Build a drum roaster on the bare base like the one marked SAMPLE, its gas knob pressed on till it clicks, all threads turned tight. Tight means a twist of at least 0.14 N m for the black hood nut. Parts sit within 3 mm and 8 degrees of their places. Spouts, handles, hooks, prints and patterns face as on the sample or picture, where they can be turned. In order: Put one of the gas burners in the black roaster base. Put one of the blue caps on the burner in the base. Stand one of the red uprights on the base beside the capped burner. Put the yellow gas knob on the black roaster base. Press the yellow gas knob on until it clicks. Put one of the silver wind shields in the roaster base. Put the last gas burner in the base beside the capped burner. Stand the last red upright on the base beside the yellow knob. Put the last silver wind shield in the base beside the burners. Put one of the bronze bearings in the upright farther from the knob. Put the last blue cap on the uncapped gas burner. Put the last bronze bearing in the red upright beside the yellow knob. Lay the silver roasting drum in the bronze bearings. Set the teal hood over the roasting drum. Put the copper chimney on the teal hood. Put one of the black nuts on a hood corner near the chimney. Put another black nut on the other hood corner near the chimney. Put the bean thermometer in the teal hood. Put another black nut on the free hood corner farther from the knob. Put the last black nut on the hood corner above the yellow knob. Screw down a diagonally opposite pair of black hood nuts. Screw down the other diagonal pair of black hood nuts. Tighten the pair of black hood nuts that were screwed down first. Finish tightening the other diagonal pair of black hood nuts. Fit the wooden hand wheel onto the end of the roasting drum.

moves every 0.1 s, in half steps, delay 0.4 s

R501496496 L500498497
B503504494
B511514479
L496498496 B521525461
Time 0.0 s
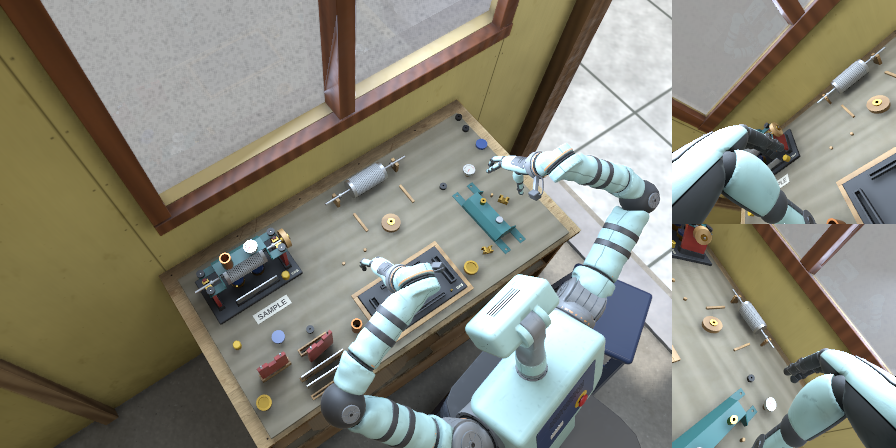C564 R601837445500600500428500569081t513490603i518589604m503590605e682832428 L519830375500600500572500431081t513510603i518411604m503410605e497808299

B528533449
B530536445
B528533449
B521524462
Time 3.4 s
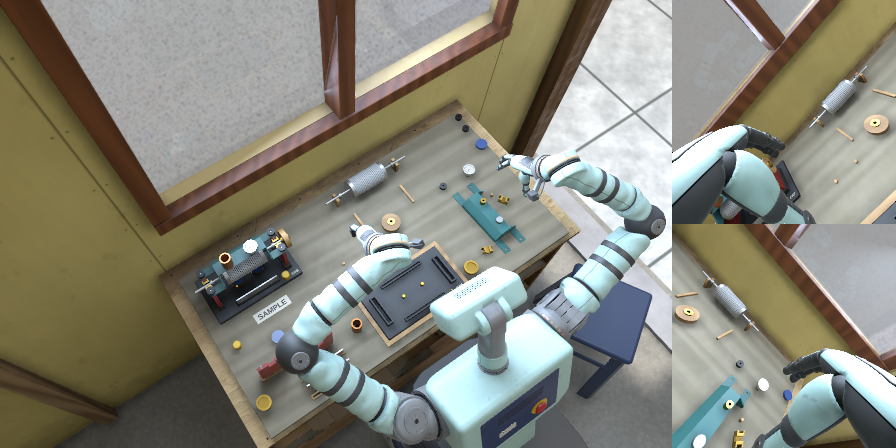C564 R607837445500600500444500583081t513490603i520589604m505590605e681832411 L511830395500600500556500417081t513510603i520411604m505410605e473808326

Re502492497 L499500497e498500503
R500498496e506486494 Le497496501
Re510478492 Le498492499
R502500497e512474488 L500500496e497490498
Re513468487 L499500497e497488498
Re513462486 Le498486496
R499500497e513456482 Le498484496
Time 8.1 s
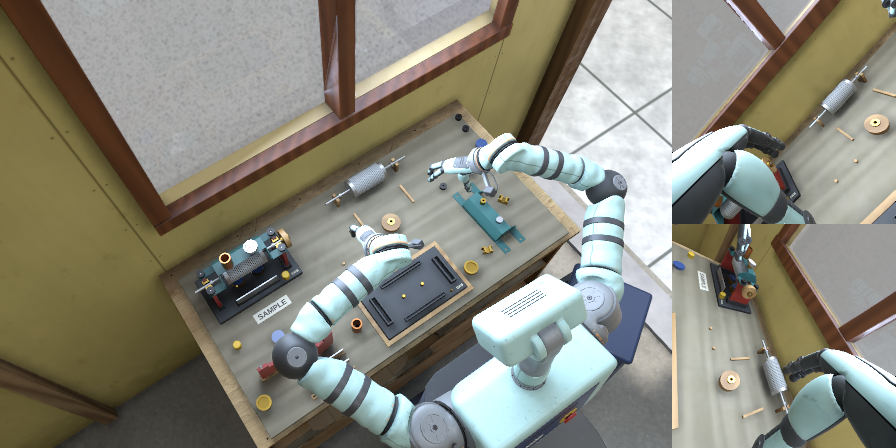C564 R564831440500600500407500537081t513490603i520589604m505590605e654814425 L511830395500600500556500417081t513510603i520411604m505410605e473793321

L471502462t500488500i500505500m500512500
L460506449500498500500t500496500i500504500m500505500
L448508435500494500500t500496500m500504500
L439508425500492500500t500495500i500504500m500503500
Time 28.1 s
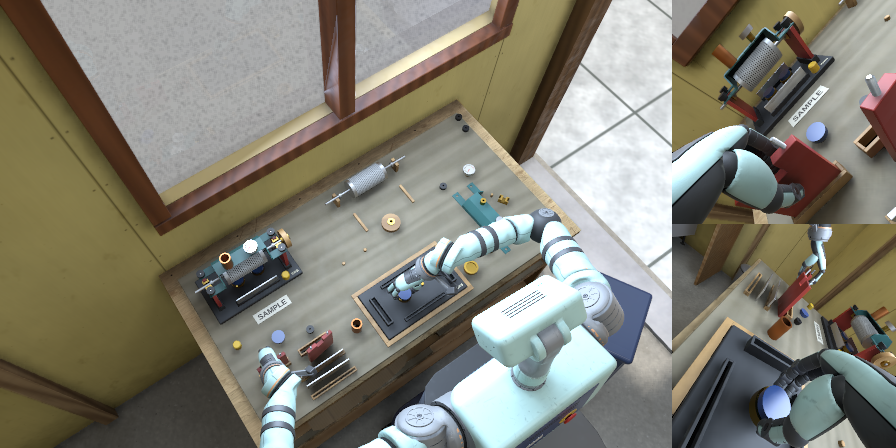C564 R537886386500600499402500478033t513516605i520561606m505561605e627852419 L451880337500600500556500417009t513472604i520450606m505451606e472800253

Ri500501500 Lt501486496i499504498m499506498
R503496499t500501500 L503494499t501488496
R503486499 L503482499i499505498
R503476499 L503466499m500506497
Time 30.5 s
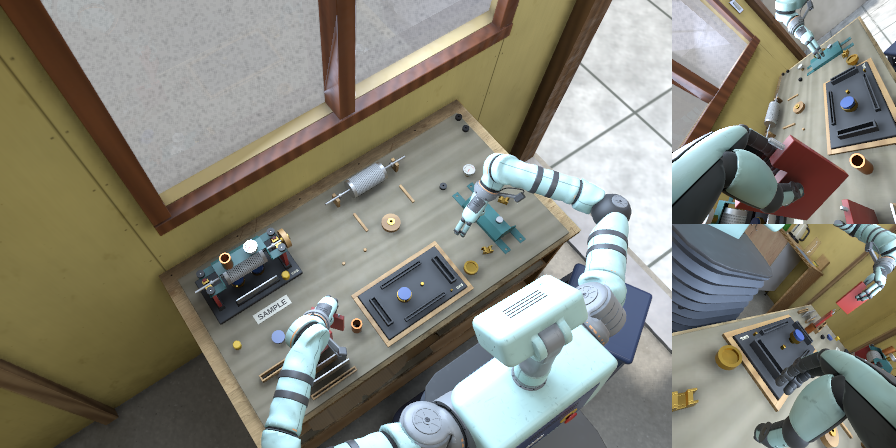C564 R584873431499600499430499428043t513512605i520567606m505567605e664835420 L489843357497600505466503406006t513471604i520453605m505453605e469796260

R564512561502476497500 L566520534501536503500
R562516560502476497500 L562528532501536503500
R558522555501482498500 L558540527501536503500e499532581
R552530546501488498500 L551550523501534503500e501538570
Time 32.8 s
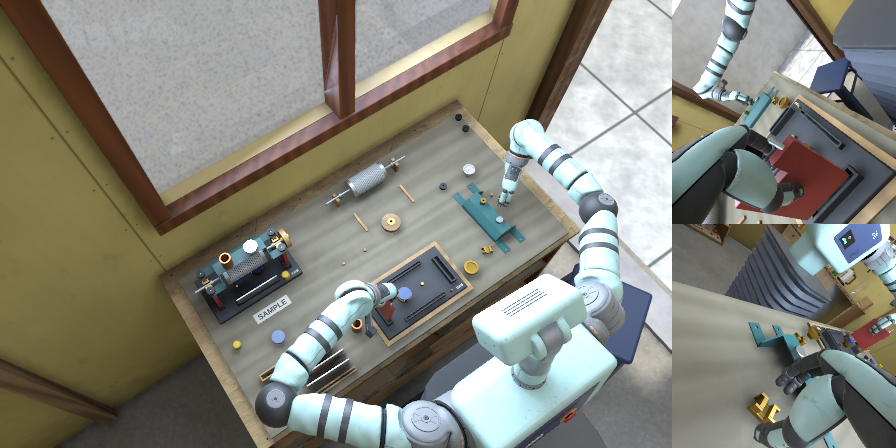C564 R615889462500600500459500409043t513512605i520567606m505567605e657837422 L522869375495600507417500444006t513471604i520453605m505453605e462817301

R500502496i500495500m500495500 L505504496507504500500
R500502496t500505500i500494500m500495500 L505506496506504501500
R499502497t500504500i500495500m500495500 L502508497
R501502498t500501500i500498500m500499500 L500506496
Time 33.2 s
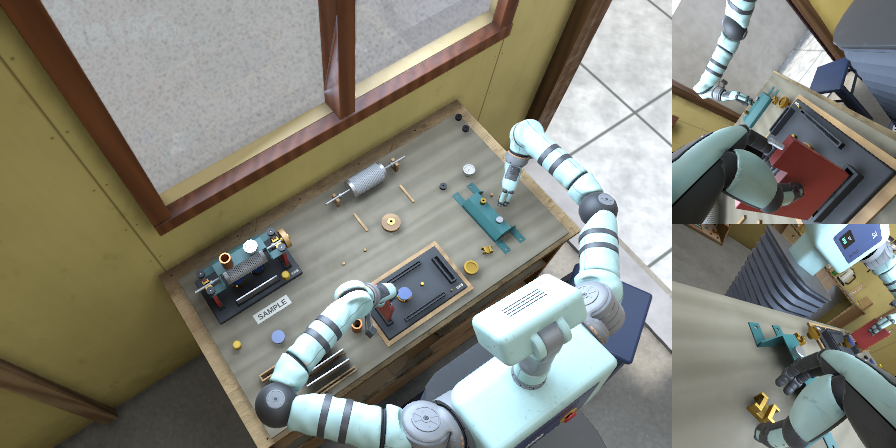C564 R615889462500600500459500409041t513512605i520566606m505566605e657837422 L522869375495600508417500444006t513471604i520453605m505453605e462817300

R502502497t500506499i500496499m500497499 L503504495498502499500
R500502496t500500499i500499500m500499500 L503500495498502496500
R500502496t500504499i500497499m500497499 L498500499494500494500
R500502496t499500500i500501500m500499500 L496500502493500496500
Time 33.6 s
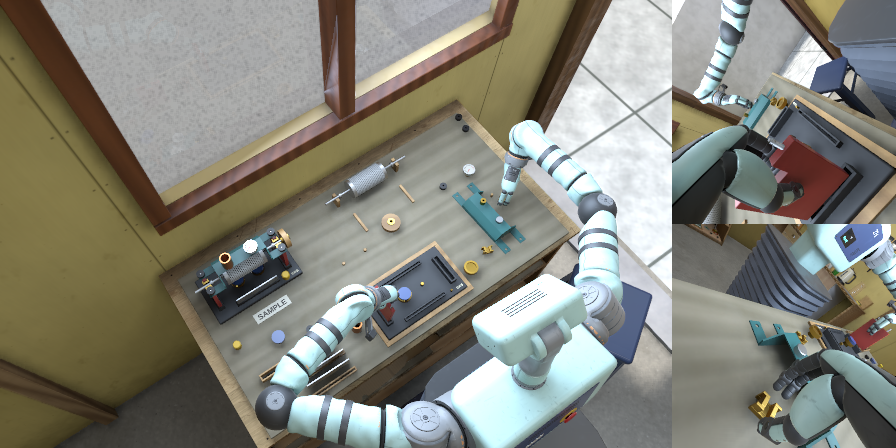C564 R615890462500600500459500409029t513518605i520560606m505560605e657838422 L522871374494599511416501446006t513471604i520453605m505453605e462818300

R501502498 L497502505493500496500m499507497
R501502498t500500501 L495504504493500496500
R500502496 L498506499
R500502496 L501508498
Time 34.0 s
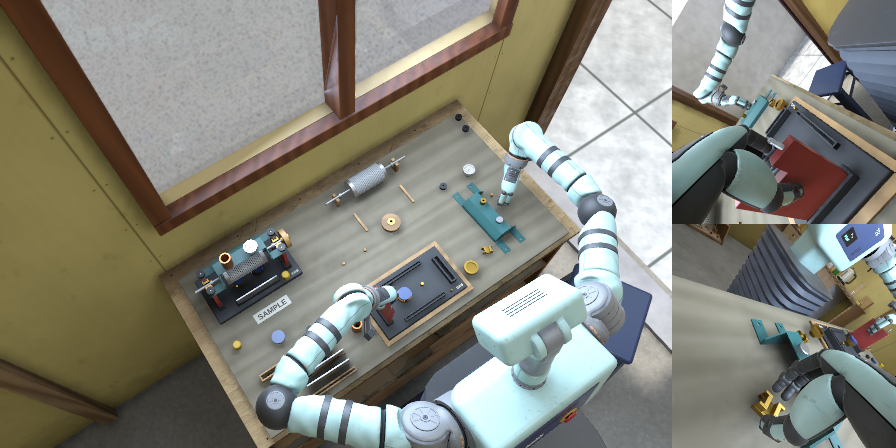C564 R615891462500600500459500409025t513520604i520557605m505558605e657838422 L522873374497600508416502446006t513471604i520453605m505453605e462819300

R500502496 L502508497
R500502496 L499506497
R499502497 L499504497
hold
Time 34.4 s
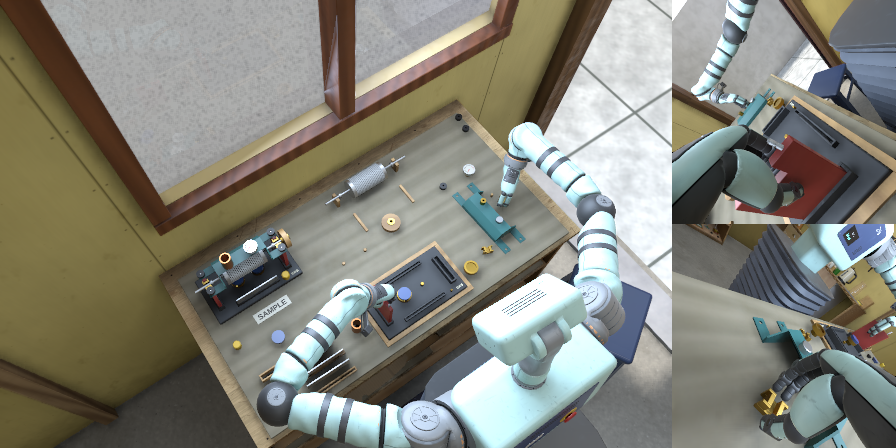C564 R615893462500600500459500409025t513520605i520558605m505558605e656839422 L522874375499600504416502446005t513471604i520453605m505454606e463821302

L501498498
hold
R502496497
Rt500506499i500496500m500496500 Lt500494498i499503499m500504498
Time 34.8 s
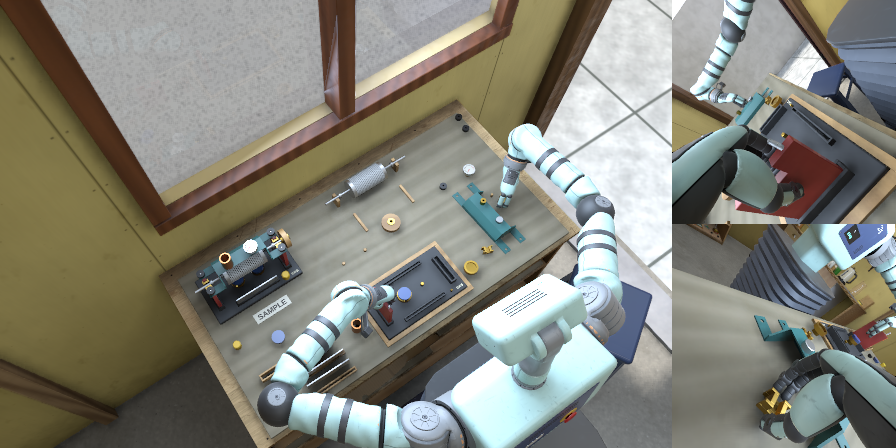C564 R615894462500600500459500409025t513521605i520558605m505558605e656840422 L522877375499600504416502446006t513471604i520453605m505454606e463822302

Lt500499500i500501500m500501500
Rt500506500i500495500m500496500 Lt500501500i500499500m500499500
Ri500495500m500496500 Lt500501500i500498500m500498500
Rt500503500i500495500m500496500 Lt500502500i500497500m500498500
Rt500499500i500499500m500498500 Lt500502500i500497500m500497500
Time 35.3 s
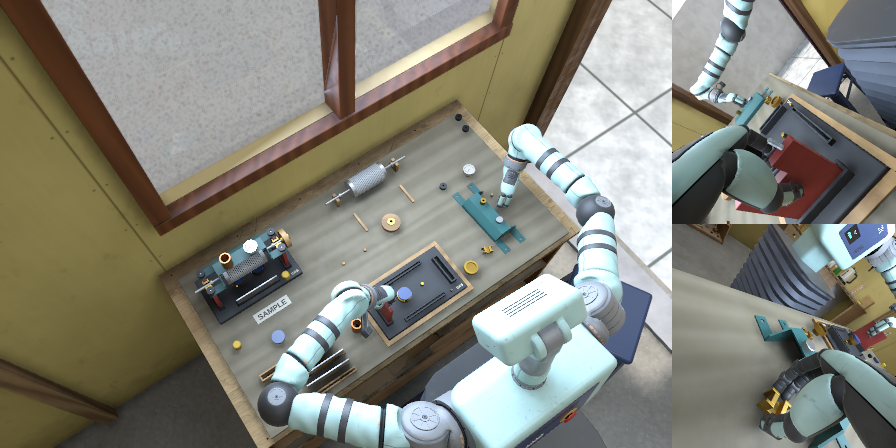C564 R615894462500600500459500409024t513521605i520558605m505557605e656840421 L522877375499600504416502446006t513472604i520453605m505454606e463822302

Rt500504498i500499499 Lt500507500i500492500m500491500
Rt501509498i499498499m500498499 Lt500512500i500487500m500486500
Rt501513496i499496498m500497498 Lt500512500i500486500m500485500
Rt501511497m500496498 Lt500508500
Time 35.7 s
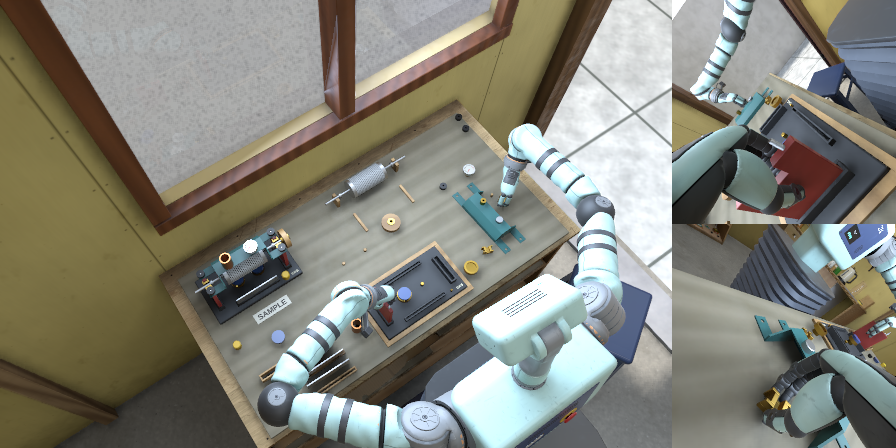C564 R615894462500600500459500409014t513526605i520553606m505553605e656840422 L522877375499600504416502446010t513474604i520451605m505452606e463822302

Ri499494498m500495498 Lm500495499
Ri499495499
hold
hold
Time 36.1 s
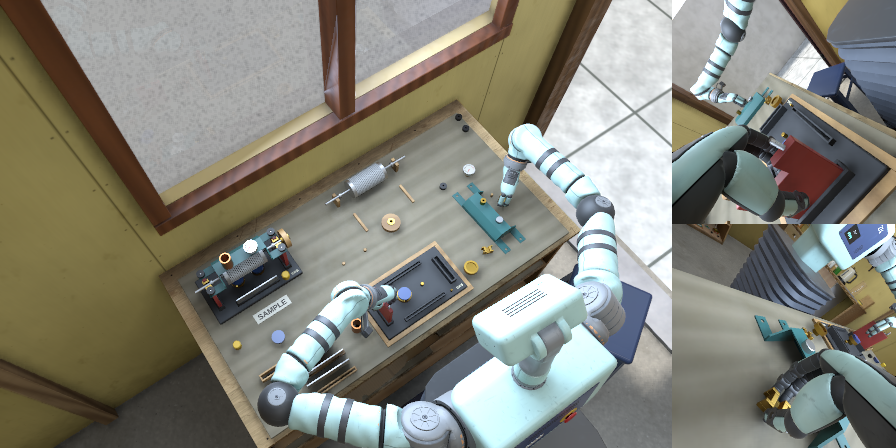C564 R615894462500600500459500409012t513528604i520553605m505553605e656840422 L522877375499600504416502446031t513483605i520439606m505439606e463822302

R499492497 L501494498
R499480497501502498500 L501484498
R498462496499504497500 L499470497
R495444493497510498500 L500456496
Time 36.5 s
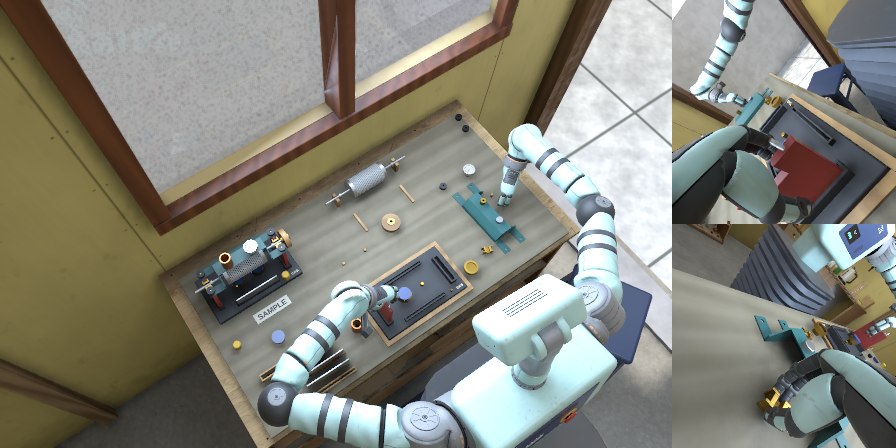C564 R615894462500600500459500409011t513529604i520552605m506552605e656840422 L522877375499600504416502446040t513487605i520435605m505434605e463822302

R488430484495516497500 L494444494500498500500
R472420472493518496500 L479434492500492500500
R459420460492522493500 L459436487501486498500
R442430448492524493500e504482500 L436454483499480497500
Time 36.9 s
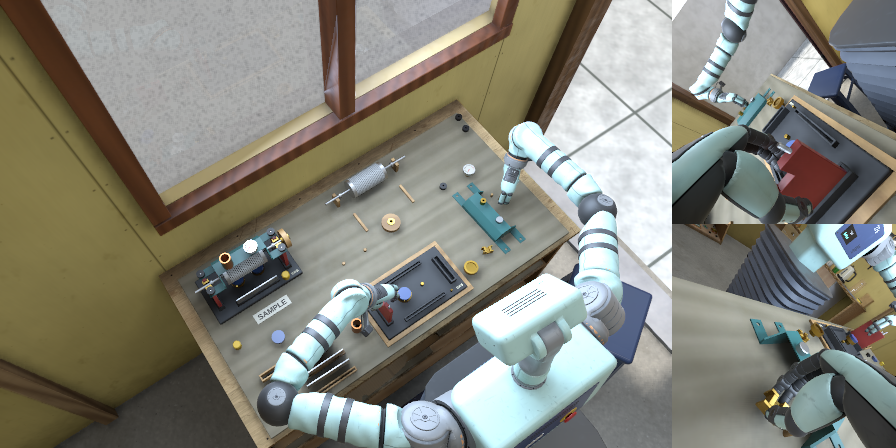C564 R615890462501600500458500409008t513530604i519552605m506551604e657837422 L522873375499600504416502446040t513487605i520435605m505434605e463820302

R434442438491524495500 L419472480498476499500
R428454433491522492500 L411486478498474499500
R426462432491522492500 L411496478500474500500
R422468431492524493500 L410502480500474500500
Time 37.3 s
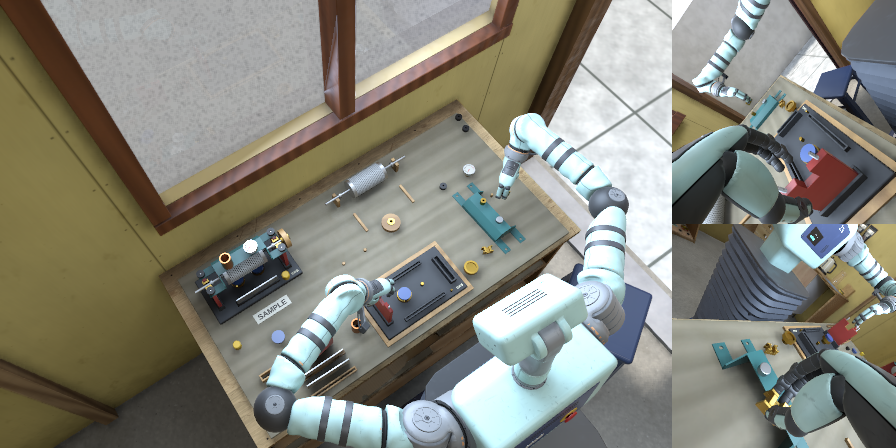C564 R610874456504600495446498416008t513530604i519551605m506551604e661829422 L517861374499600504419502441040t513487605i520435605m505434605e462813296

R423474430492524493500 L411504478498476499500
R423476430493524492500 L412506476498474499500
R423478430493522492500 L414510477499474502500
R422480427494516494500 L413512479499474502500
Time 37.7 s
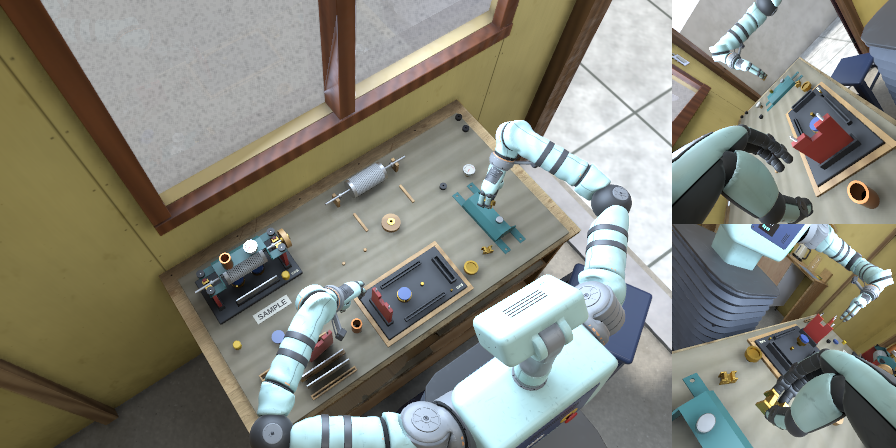C564 R594864442509599488432498427008t513530604i519551605m506551604e661827422 L498857370500600504432503427040t513487605i520435605m505434605e462809283

R422482427497512498500 L413512479498474499500
R421486429 L413514479498474499500e505494487
R421486429 L414516480499474502500e502496492
R422488427 L414516480499474502500
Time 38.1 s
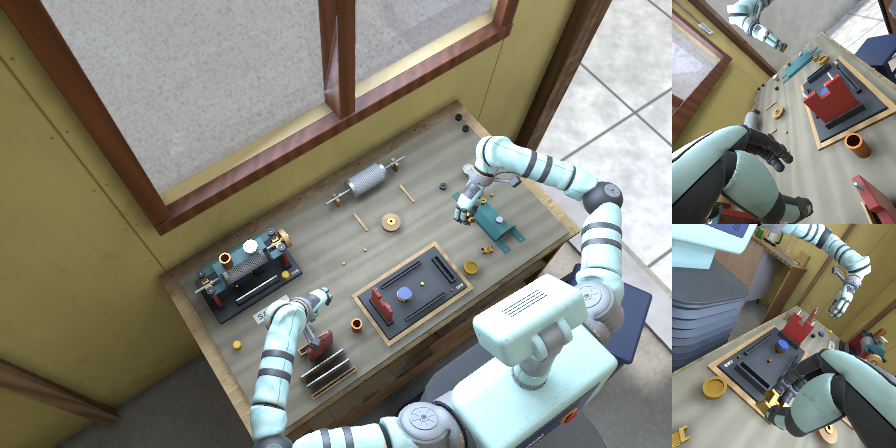C564 R578859427514597482420500440008t513530604i519551605m506551604e655826424 L478859365500600503447502415040t513487605i520435605m505434605e463807273

R422488427 L415520478499474502500
R422488427 L417524479499474502500
R422490427 L419528480500474500500
R422494427 L422532482500474500500
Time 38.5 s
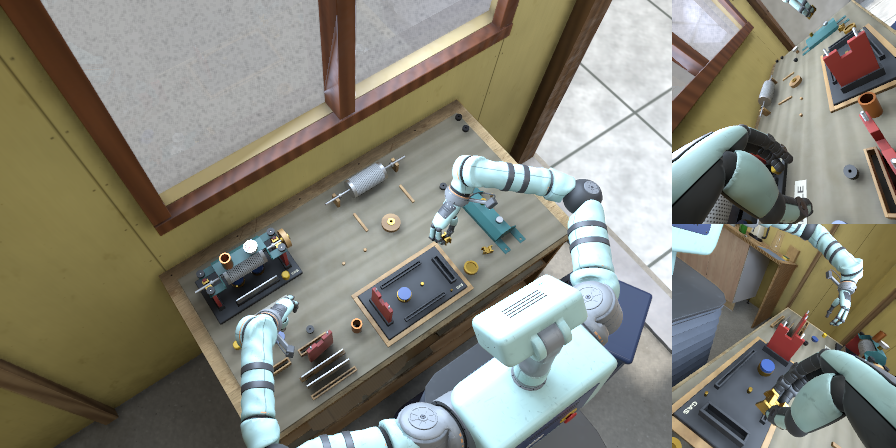C564 R560856412515597480417501444008t513530604i519551605m506551604e643827427 L458863361501600502465502406040t513487605i520435605m505434605e464807269

R422498427 L428540484499476502500
R424502428 L439550485499482502500
R433510433 L455556490499488502500
R444520444 L475554495
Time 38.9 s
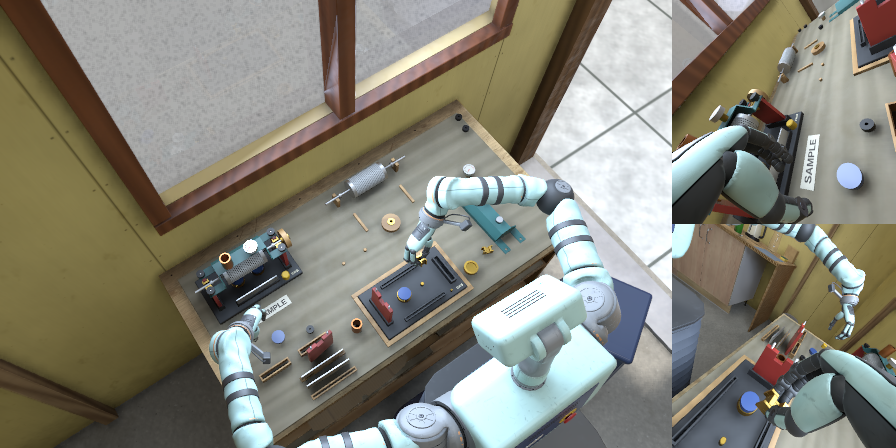C564 R543854396514597480417501444008t513530604i519551605m506551604e626827427 L439869357501600501484501401040t513487605i520435605m505434605e464810269

R459526462 L492544498
R482528480 L500530500
R498522492 L504518500
R503510499 L504506500
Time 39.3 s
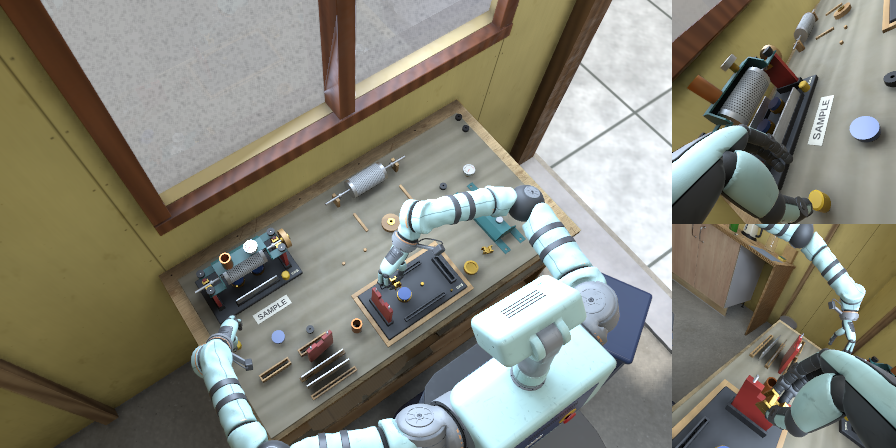C564 R527856381515597480417501444008t513530604i519551605m506551604e608828422 L425880354501600501498501400040t513487605i520435605m505434605e462816273

R503502499 L503500499
hold
hold
hold
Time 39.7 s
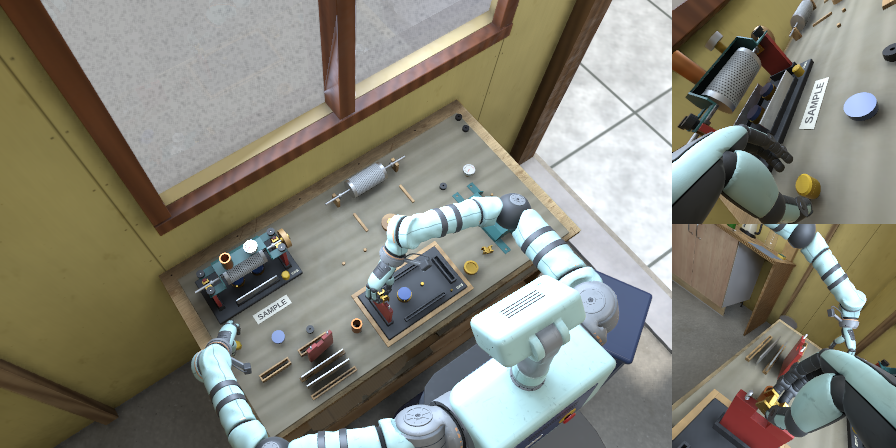C564 R521862375514597480417500444008t513530604i519551605m506551604e602831419 L423889353501600500499500400040t513487605i520435605m505434605e462821274

hold
hold
hold
R504498500 L504496500
L506494501
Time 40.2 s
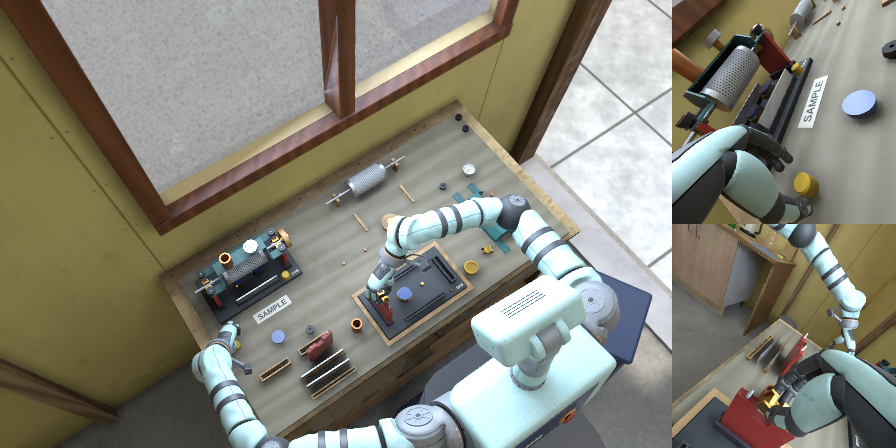C564 R521862375514597480417500444008t513530604i519551605m506551604e602832419 L423889353500600500499500400040t513487605i520435605m505434605e462821274

R503496502
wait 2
R499498495506490490500
R496498491511484481500
R497498494509488484500
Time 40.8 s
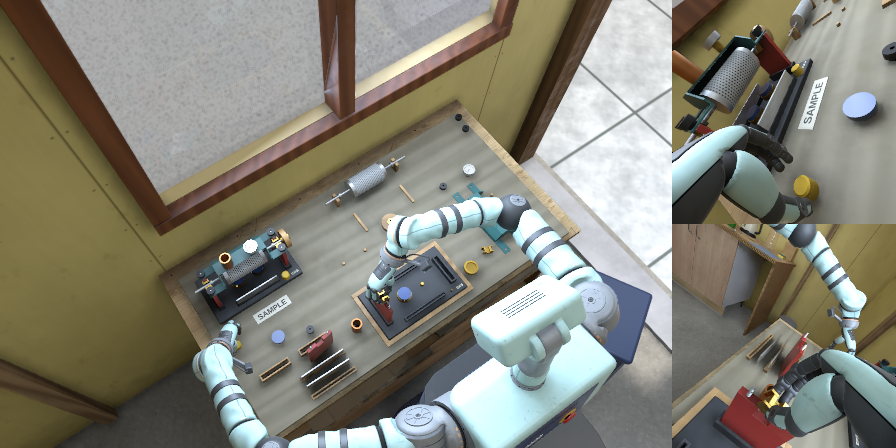C564 R521862376514597480417500444008t513530604i519551605m506551604e603832419 L424889354500600500499500400040t513487605i520435605m505434605e462821274

hold
hold
hold
hold
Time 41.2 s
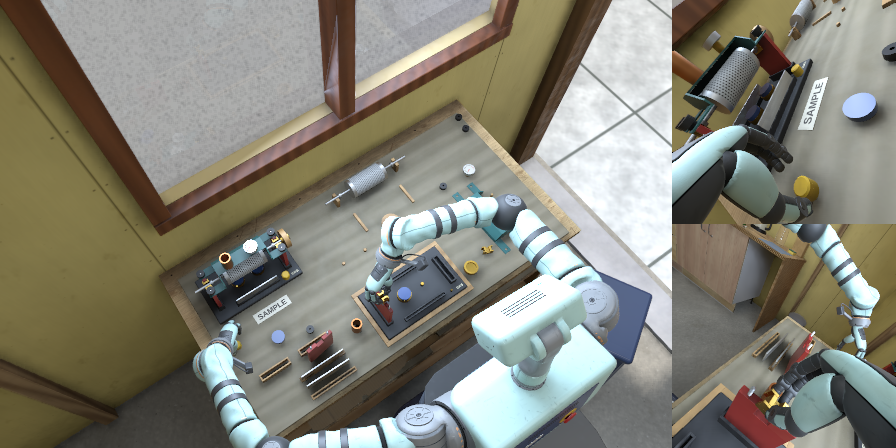C564 R521863375522596485421508439008t513530604i519551605m506551604e598829417 L424889354500600500499500400040t513487605i520435605m505434605e462821274

Lt500496500i500503500m500502500
R502498497 L501500498t500495500i500505500m500505500
R504500498 L503502499
R503504499 L503502499t500496500i500502500m500501500
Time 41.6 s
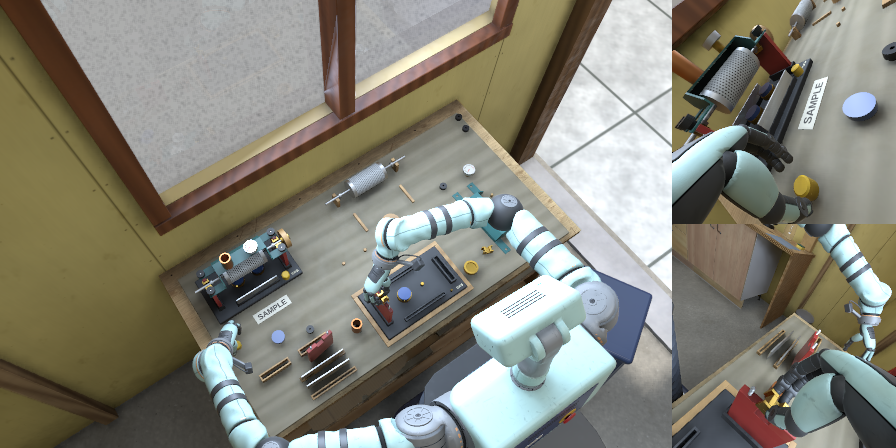C564 R521863375525596487423511438008t513530604i519551605m506551604e596827417 L424889354500600500499500400040t513487605i520435605m505434605e462821274

R502506501 L504502498t500499500i500501500m500501500
R502504501502500501500 L504502498
R502500501507498504500 L503500499
R504496498516498509500 L503500499
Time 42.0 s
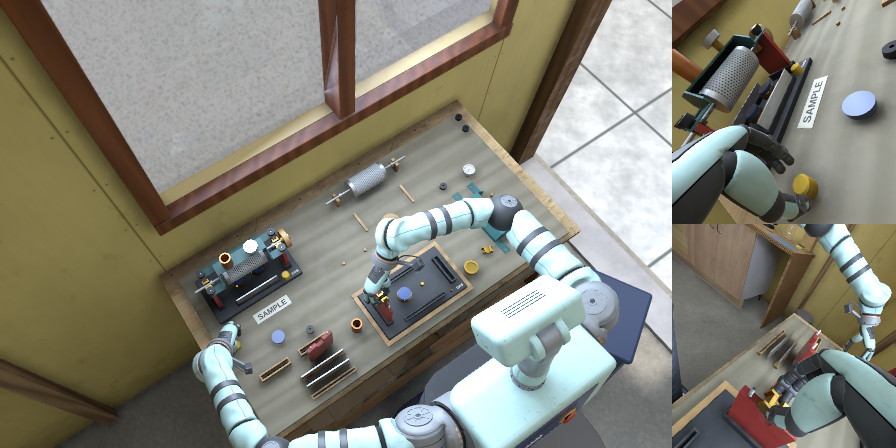C564 R521863375525596487423511438008t513530604i519551605m506551604e596828417 L423890353500600500499500400032t513483605i520439605m505438605e462822275

R506498494521500515500 L503502499
R508500493523500516500 L503502499
R508504493523500516500 L504502500
R506506494515500511500 L503502499
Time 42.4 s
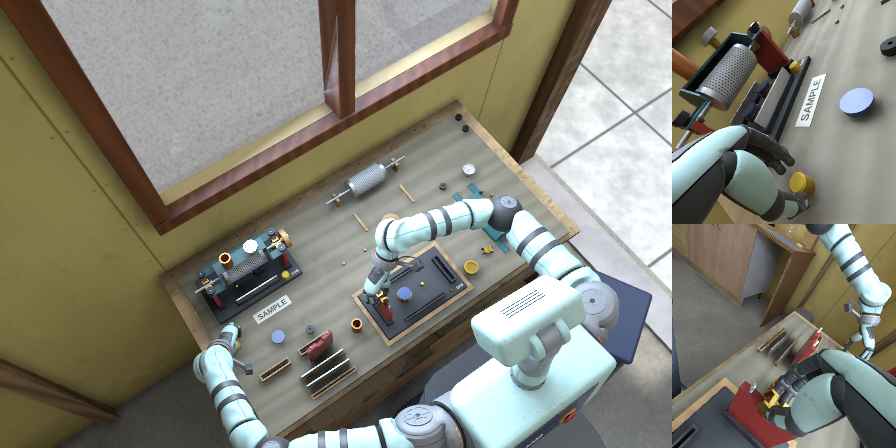C564 R520865375524596489423512438008t513530604i519551605m506551604e596828416 L423891353500600500499500400030t513482605i520439605m505439605e462822275

R504506498 L504502498499498502500
R503508499 L504502498e498500508
R503508499 L503502499e498498511
R504508500 L503502499e499504509
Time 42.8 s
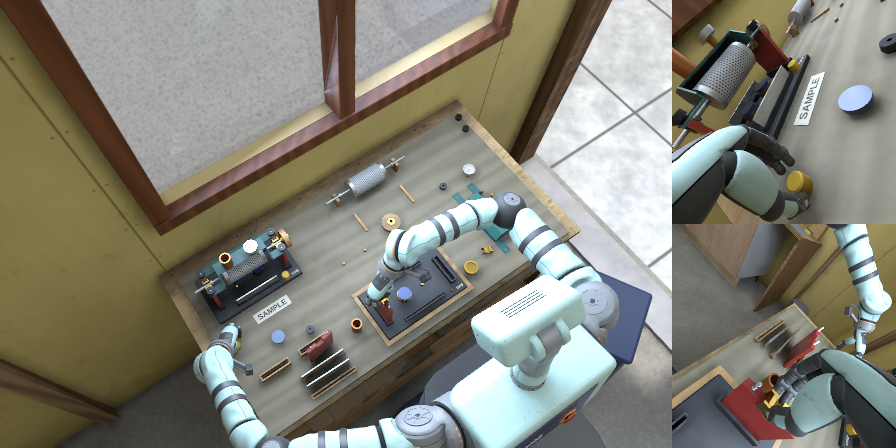C564 R521865375513599506421514440008t513530604i519551605m506551604e598827418 L423892353500600501499501400030t513482605i520439605m505439605e462823275

R504508500 L503502499
hold
hold
Ri500496499 Lt500499500i500502500
